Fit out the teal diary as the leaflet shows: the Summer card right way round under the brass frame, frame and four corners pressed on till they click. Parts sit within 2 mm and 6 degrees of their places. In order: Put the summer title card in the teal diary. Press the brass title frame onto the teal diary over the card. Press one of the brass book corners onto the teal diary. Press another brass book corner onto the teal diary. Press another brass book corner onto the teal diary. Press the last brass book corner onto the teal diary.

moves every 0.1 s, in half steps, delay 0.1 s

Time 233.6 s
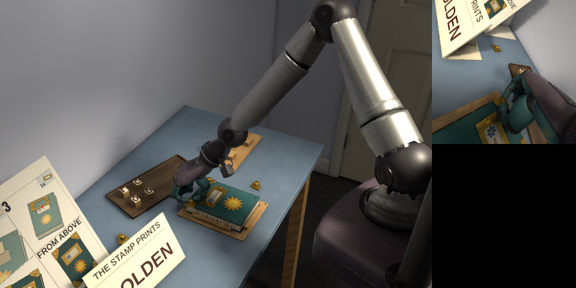C536 R483712478499600501401500486003t517534606i518558608m507545563r489543556l478542551e564591491

R504516500
R504520500
R503520498
R503518498
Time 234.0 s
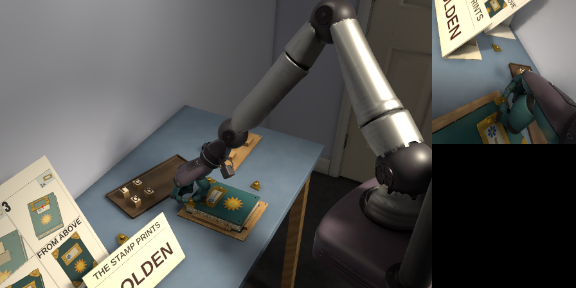C536 R483713478499600501401499486003t517534606i518558607m507545563r489543556l478542551e564592491

R503510498
R502502499
R502496499
R501492497
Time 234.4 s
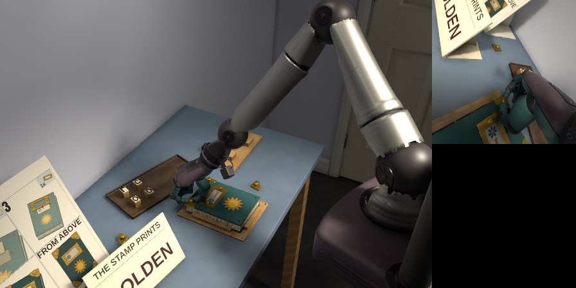C536 R483713478499600501401499486003t517534606i518558607m507545563r489543556l478542551e564592491

R501488497
R501488497
R500488500t501504498i501495498
Rt501505497i501494497
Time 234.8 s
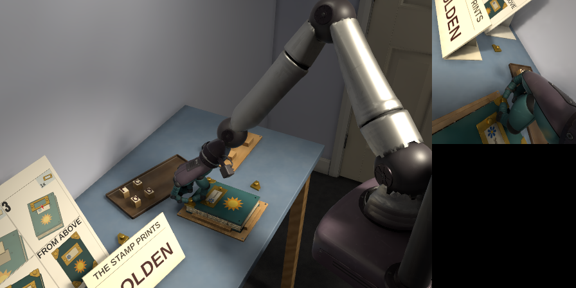C536 R483712478500600501401500486003t517534606i518558608m507545563r489543556l478542551e564591491

Rt501506497
R502496499
Ri501494496
hold
Rt500507496i501493496
R502494499t500506497i501494497
R502492499t500504498i501496498
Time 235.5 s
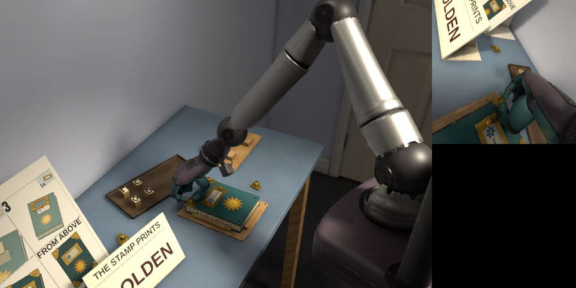C536 R483711478500600501401500486002t518534606i518557608m507545563r489543556l478542551e564590490

R502490499m500500501r500499501l501499501
Ri501495498m500499502l501499502
Rt500505497i501495497m500500501
Rt500506497r500501500l500501500
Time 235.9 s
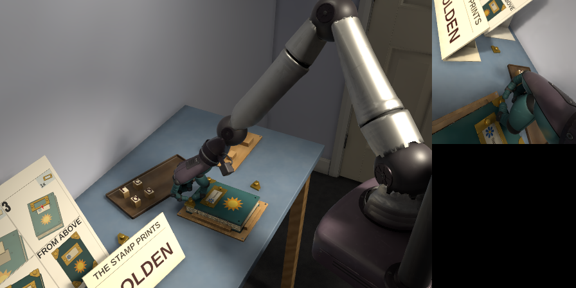C536 R483711478500600501401500486002t518534607i519557608m507544564r490542557l478541552e565590490

Rt501506497i501495497m500500499r500501499l500500499
R503500501i500497499m500500499l500500499
Rt500492502i498511502m499499507r500498506l501498505
Rt499489503i498513503
Ri498512502
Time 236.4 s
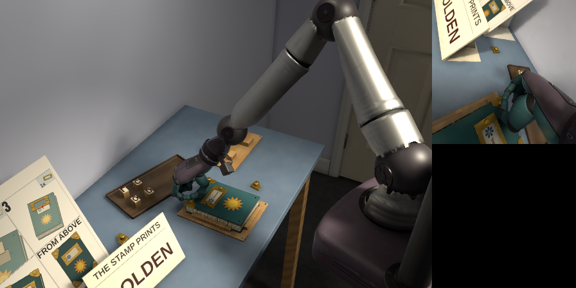C536 R483710478500600501401500486000t518538604i519553606m507544565r490542558l478541552e565590490

Rm500500502
Rt500499500m500500502r500500502l500500502
R503502498m500500502
R503508498497498499500m500500502r500500502
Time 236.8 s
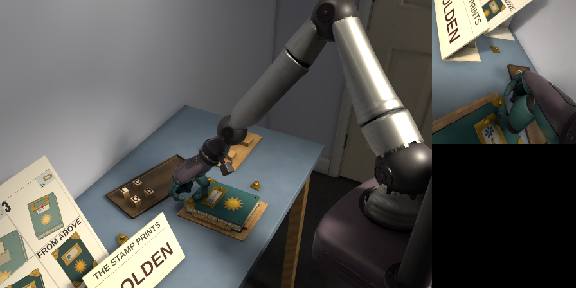C536 R483710478500600501401500486010t517529607i517565608m506544572r490541564l479540558e565590490

R503510498m500500502r500500502l500500501
R502510499
Rr500499501
R502502499l501499501
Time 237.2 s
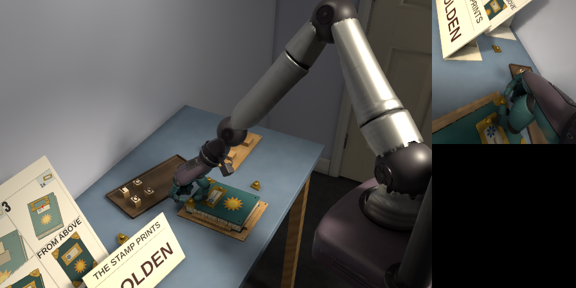C536 R483712478500600500401500485010t517529606i517565608m506543574r490541566l478540559e565592492

hold
hold
Rt500505500i501495500
hold
Ri501495500
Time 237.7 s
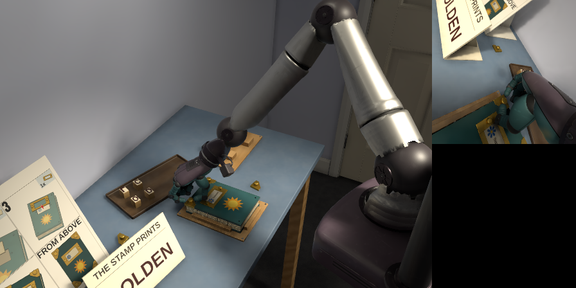C536 R483712478500600500401500485007t517531606i518563608m506543574r490540566l479539560e565592492

Rt500499500i500495500
Rt500497500i500495500
Ri500495500
Rt500501499i500498498
Rt501505498i501496497m500500498r500501498l500501498
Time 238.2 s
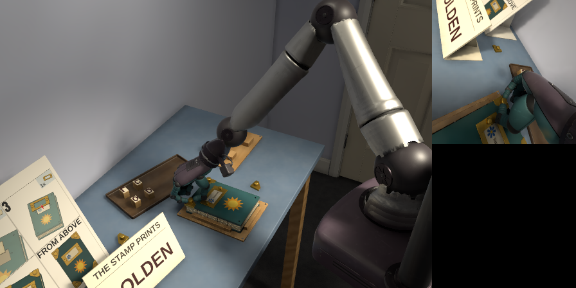C536 R483712478500600500401500485005t517530606i518557609m506543574r490540566l479539560e565592492

Rt501509496i501493495m500500497r500500497l500500497
Rt501507497m500500497l501500497
Rt501507497i502492496m500500497r500500497l501500497
R502496499t500504499i501494498m500500497r500500497
R502494499t500503499i501495498m500500497l500500498
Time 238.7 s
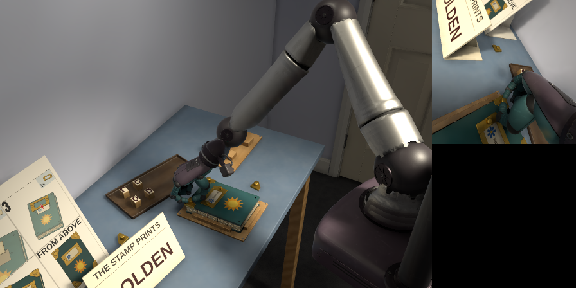C536 R483712478500600500401500485002t518534606i518558608m506544571r490540563l479539556e565592492

R502492499m500500497r500500497l500500498
R502492499i501495497m500500497l500500498
Rm500500497r500501497l500501498
hold
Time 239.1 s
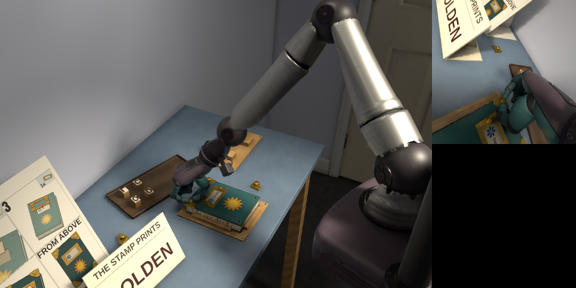C536 R483712478500600500401500485002t518534606i519557609m506544567r490540560l479539554e565592492

Rm500501498l500501499
hold
Rr500501499l500501499
hold
Rt500501499i500498499
Rt500500499i500499500r500499501l500499501
Rt500498500i500502500
Rt500495501i500505500
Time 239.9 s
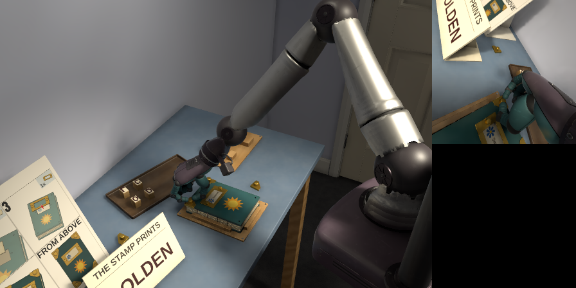C536 R483711478500600500401500485002t518533606i518557608m506545564r490541558l478541552e565591491

R503500501t500494501i499509500m500499503r500500502l500500502
Rt500497500i499507500m500499506r500499503l500500503
Ri499503499m500500506r500501504
Rm500500506r500500504l500500503
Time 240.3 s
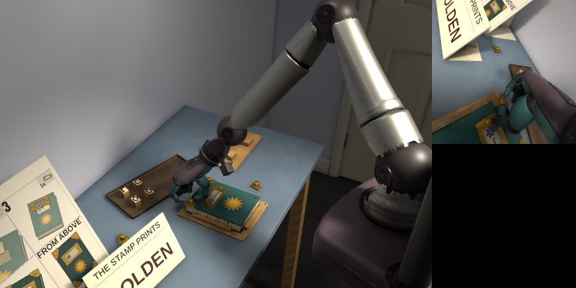C536 R483711478500600500401500485011t518528607i518565608m506543568r490540560l478540555e565591492

R502498499m500500505r500501503
R502496499r500500502
R498482497r500500502l501500502
R490460492500502500500m500500501r500500502l501499503
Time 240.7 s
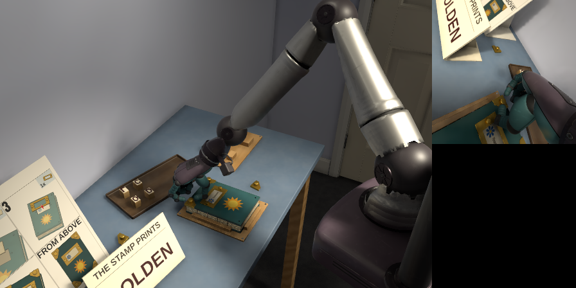C536 R483711478500600500401500485011t518529606i518565607m506543573r490541564l478540557e565591492

R465448477500504500500
R429452456500506500500r500500501l500499501
R395466437500508500500
R371480421500510500500
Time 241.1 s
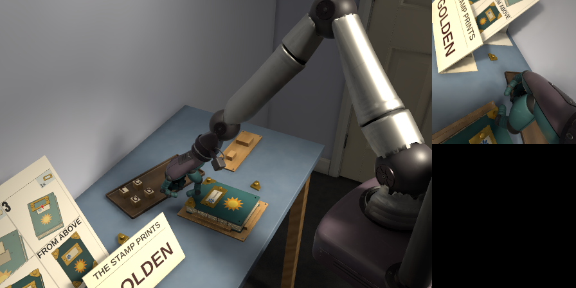C536 R476705474500600500401500487011t518529606i518565607m506543574r490541566l478539560e563587486

R361490416500512500500
R360494414501512502500
R371506421501510502500
R389522431501508502500
